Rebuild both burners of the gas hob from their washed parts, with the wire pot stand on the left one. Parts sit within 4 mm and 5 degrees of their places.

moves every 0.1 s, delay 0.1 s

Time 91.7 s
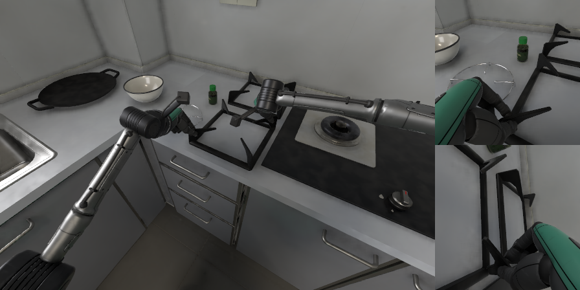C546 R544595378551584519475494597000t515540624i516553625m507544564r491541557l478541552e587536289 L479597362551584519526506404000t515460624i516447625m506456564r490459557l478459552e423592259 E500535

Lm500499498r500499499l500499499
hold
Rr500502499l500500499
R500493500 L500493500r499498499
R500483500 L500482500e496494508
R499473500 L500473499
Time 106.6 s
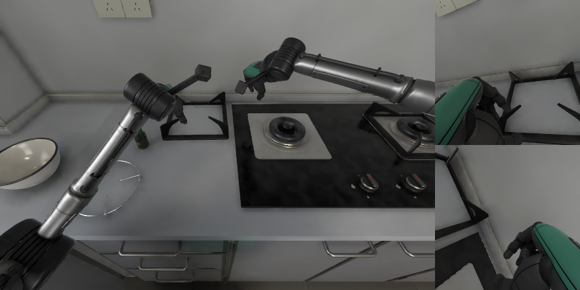C546 R530574385520592534456477587017t515524624i516570625m506543574r490540566l478539559e591534287 L471576359518592535544524413021t515479624i515428626m507456574r490460566l479460560e421584270 E500535

R497503492500513512500 L485503525501513514500e486484508
R497503492499513513500 L487503525500513514500
R495502492500513513500e501504499 L487502525500512514500
R494504492500513513500e500504500 L489503525500512514500
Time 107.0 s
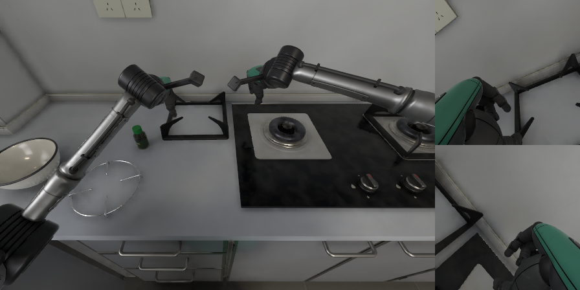C546 R528576381507595531482471594022t515521624i515573626m506543574r490540566l478539559e593538285 L463578371501595532518531407022t515479624i515428626m507456574r490460566l479460560e416576274 E500535

R493503492500513513500 L490503525501513514500
R491503492499513512500 L492504525501513515500
R490503492499513512500 L493503525500513515500
R488504492499513513500 L495503525500513514500
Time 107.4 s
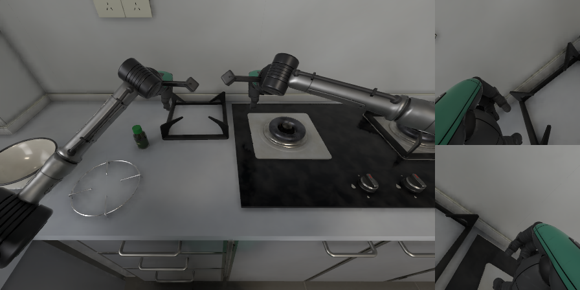C546 R524577378495595530506470595022t515521624i515573626m506543574r490540566l478539559e592541286 L458579382487593533494532406022t515479624i515428626m507456574r490460566l479460560e415570279 E500535

R488503492500513513500 L497503525501513514500
R486503491500513512500 L498503524501513514500
R484503491500513512500 L499504524500512514500
R484503492500513513500 L500504524500512514500
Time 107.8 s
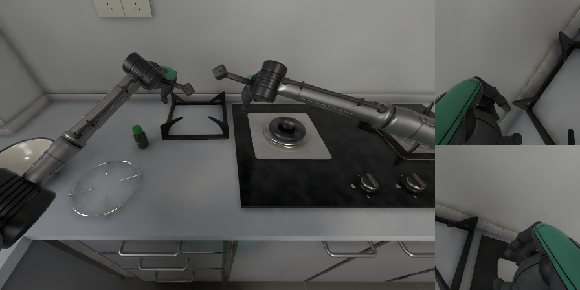C546 R519578375484594531527474593022t515521624i515573626m506543574r490540566l478539559e590544286 L456580392475590536473529408022t515479624i515428626m507456574r490460566l479460560e417565282 E500535

R483504492499513513500e488507505 L501504524501513515500
R482503491499513512500e487506505 L501503525501513515500
R481503491500513512500e486508504 L501503525500513514500
R482504491500513512500e486510503 L502503524500513514500
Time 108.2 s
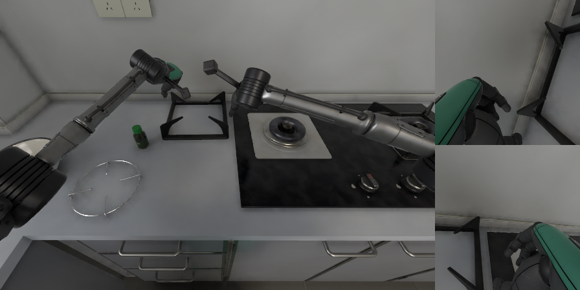C546 R511580371472589535551483584022t515521624i515573626m506543574r490540566l478539559e584549288 L455582404462583541449519416022t515479624i515428626m507456574r490460566l479460560e426557289 E500535

R484504492499512512500e487509503 L502504522501512514500
R487503494500510510500 L501503518501510511500
R490501496500507507500 L501502514500508508500
R494501497500504503500
